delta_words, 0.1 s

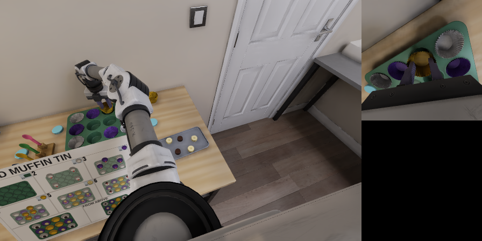R -402 605 571, 0 100 0, 100 0 8, 34. Base. Head -16 52. Camera 669, 0 79 61, 100 0 0

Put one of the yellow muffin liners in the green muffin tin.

R down 17 tipaway 0 open 1 B500500500
